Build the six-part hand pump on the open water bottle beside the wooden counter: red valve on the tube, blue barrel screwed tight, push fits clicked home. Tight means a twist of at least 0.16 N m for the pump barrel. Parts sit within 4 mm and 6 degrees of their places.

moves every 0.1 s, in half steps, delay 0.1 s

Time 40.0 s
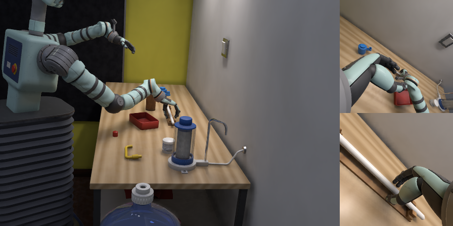C518 R514654716514599502598486510033t512517605i518562606m503562606e445621648 L453574746546532417428458444037t513485604i518436605m504436605e348575787

R495494507501500496500
R493492515502500492500
R492490521500500490500
R490490522500500488500t499500500
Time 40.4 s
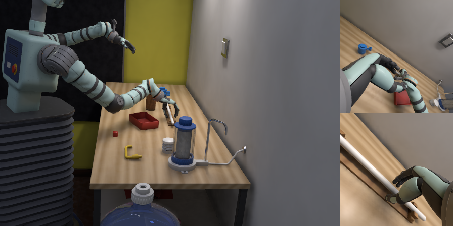C518 R513653719519598502598481510032t513517605i518562606m504562606e444621650 L453574746546532417428458444037t513485604i518436605m504436605e348575787

R490492522502500488500
R492494521502500490500t499502500i500497500m500497500
R495496515502502492500t500507498i500495499m500497499
R496498509501500494500t500503500i500497500m500498500
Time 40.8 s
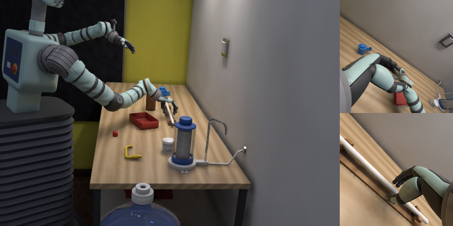C518 R512653724526597503596474509030t513518605i518560606m504560606e443620653 L453574746546532417428458444037t513485604i518436605m504436605e348575787

Rt500504499i500497499m500499499
Rt501510498i500493499m500496499
Rt500503500i500496500m500495500
Rt500502501i500497501
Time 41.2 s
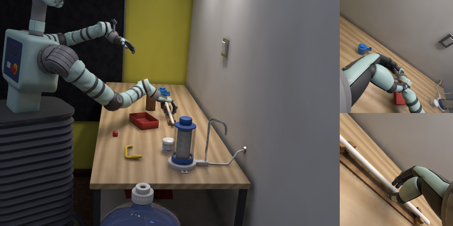C518 R512653725528596503596472509017t513527603i518554605m504557604e443620654 L453574746546532417428458444037t513485604i518436605m504436605e348575787

R498496498t499500501i500497501m500496501
Rt500502500i500495500m500496500
Rt500504500i500494500m500495500
Rt500499500i500499500m500495500
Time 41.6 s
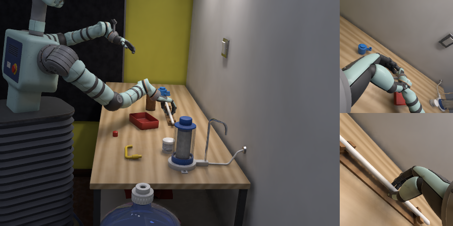C518 R512653725528596503596472509012t513527604i518551606m504552605e443620654 L453574746546532417428458444037t513485604i518436605m504436605e348575787

Rt500499500m500497500
Rt501509497i500493497m500498498
Rt502518494i499488496m500497498
Rt502523491i499485494m500495497
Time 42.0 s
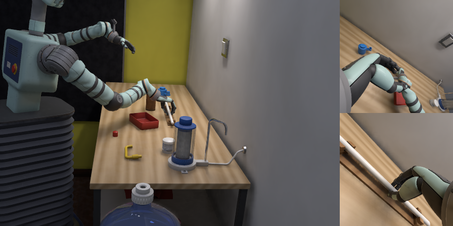C518 R512653725528596503596472509010t513527604i518549605m504550605e443620654 L453574746546532417428458444037t513485604i518436605m504436605e348575787

hold
Rt502520492m500494497
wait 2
R498484498
R498468498
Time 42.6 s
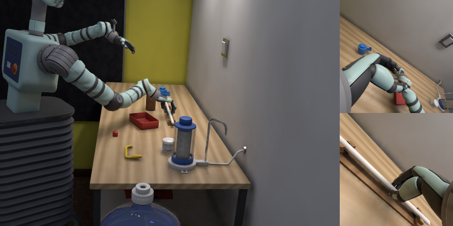C518 R512653725528596503596472509009t513528604i518549605m503550605e443620654 L453574746546532417428458444037t513485604i518436605m504436605e348575787

R498444498
R494422497502500500500e511484506
R484410497507496505500e520484494
R472410497514492511500e516492489
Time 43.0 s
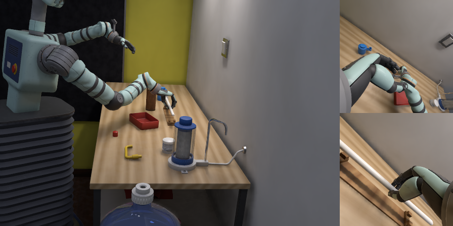C518 R511642725527596504596472509009t513528604i518549605m503550605e444619654 L453574746546532417428458444037t513485604i518436605m504436605e348575787

R462422495522488514500
R456430496525486517500
R454436495527484517500e503504486
R454438497527484517500e509500485
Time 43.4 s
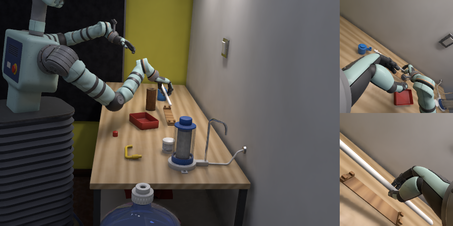C518 R503624725517596520597480514009t513528604i518549605m503550605e445620651 L453574746546532417428458444037t513485604i518436605m504436605e348575787

R456438498527486519500e500502498
R456438496527486519500e502500498
R454438497525484519500e509494494
R454438497525484519500e504494501
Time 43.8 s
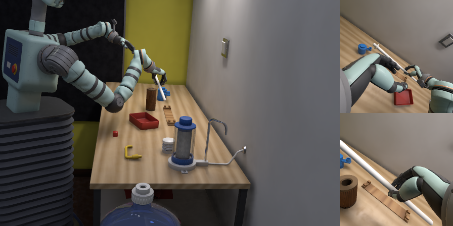C518 R493611725500591541597490522009t512528604i518549605m503550605e445621649 L453574746546532417428458444037t513485604i518436605m504436605e348575787

R456438498527484517500e502496502
R456440498527486517500e514492492
R456440498527486519500e513492494
R456438498527484519500
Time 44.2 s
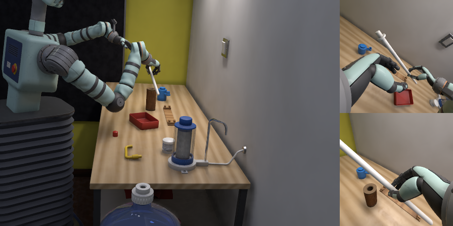C518 R482598725483580557595497532009t512528604i518549605m503550605e447620648 L453574746546532417428458444037t513485604i518436605m504436605e348575787

R454438497525484519500
R454440497525484517500
R455440500527484517500
R457442500527486517500e512492492
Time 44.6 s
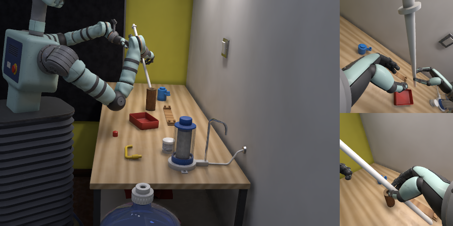C518 R472584726466564569590502543009t512528604i518549605m503550605e447618650 L453574746546532417428458444037t513485604i518436605m504436605e348575787

R464450499522488514500e514492489
R472462497516490511500
R484478497509494508500
R494490499504498503500
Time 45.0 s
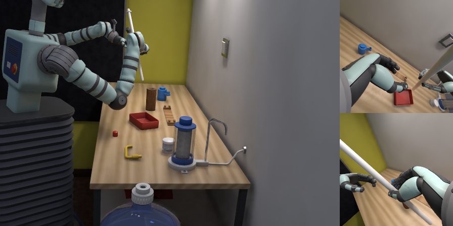C518 R464573726453548574585504552009t512528604i518549605m503550605e449617650 L453574746546532417428458444037t513485604i518436605m504436605e348575787

R498496498
hold
hold
hold
B499497498
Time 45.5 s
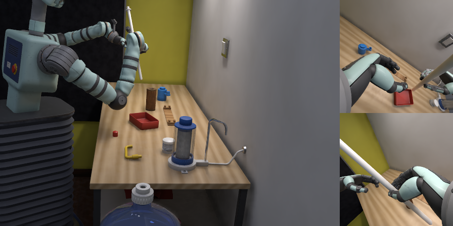C518 R463572726451546574585504553009t512528604i518549605m503550605e449617650 L453574746546532417428458444037t513485604i518436605m504436605e348575787

B497490492
B493479485
B489468477
B485459470
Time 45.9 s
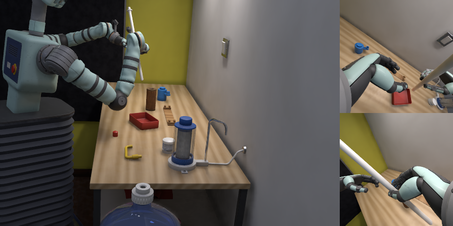C518 R466572720453547575586505551009t512528604i518549605m503550605e450617642 L456574741544531416427458446037t513485604i518436605m504436605e353575782

B483451464
B481445459
B479442456
B478440455
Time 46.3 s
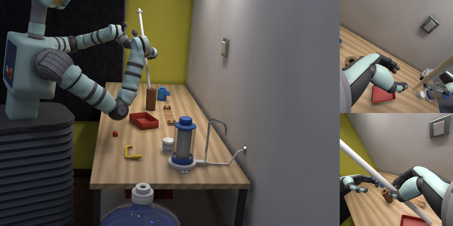C518 R479572683462546580591504541009t512528604i518549605m503550605e454617610 L471574705534532412421458454037t513485604i518436605m504436605e373575759

B478441456
B479443458
B481448461
B484455466
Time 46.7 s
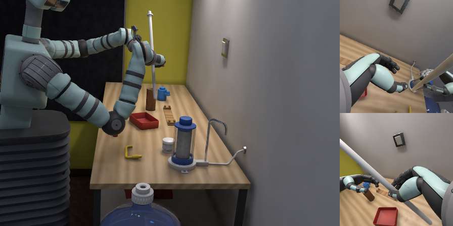C518 R489572638473546585596504528009t512528604i518549605m503550605e454617569 L484574660522532408416458465037t513485604i518436605m504436605e393575728

B487463472
B491472480
B495483488
B498493495
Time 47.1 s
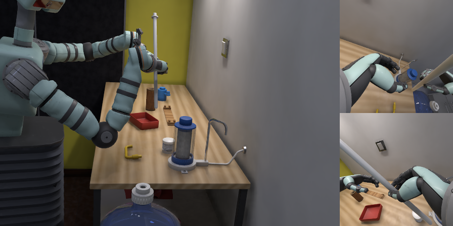C518 R492572608480546587598504520009t512528604i518549605m503550605e451617542 L489574630514533406413458473037t513485604i518436605m504436605e405575706

B500493495
B501484488
B501471480
R502498478 B502460474
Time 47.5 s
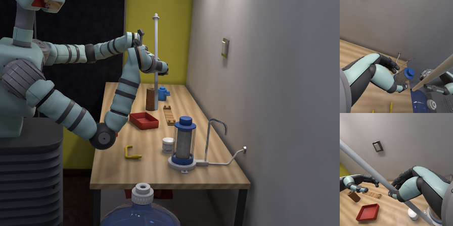C518 R493572603483547587598504517009t512528604i518549605m503550605e451617535 L491574625511531406412458476037t513485604i518436605m504436605e409575700

B502451468
B502444462
B502440459
B502437457
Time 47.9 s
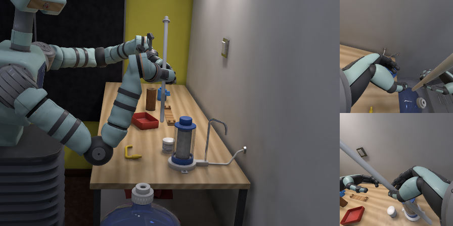C518 R501573566491546588600505507009t512528604i518549605m503550605e452617505 L501574589502532405411458484037t513485604i518436605m504436605e427575674

B501436457
B501438458
Ri499484493m501495498 B502443460
B502449464
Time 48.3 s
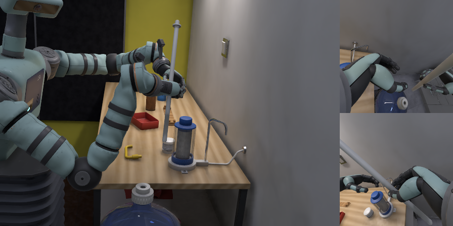C518 R505572521503546589600504494009t512528604i518549605m503550605e449617467 L508574543489532406409458496037t513485604i518436605m504436605e446575637

B502456470
B501466477
B501477484
B501488492
